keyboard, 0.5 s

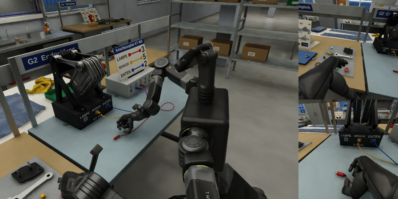R -155 726 897, -41 80 -44, -73 0 68, 13, tips 17 27 106, 17 66 108, 6 44 74, -10 40 66, -21 39 60. L -226 586 474, 9 76 64, 99 0 -14, 96, tips 15 12 123, 21 -106 124, 4 -106 125, -13 -107 122, -28 -104 102. Base. Camera 757, 0 50 87, 100 0 0

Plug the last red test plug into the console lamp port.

R> a27 f24 s14 i5 l4
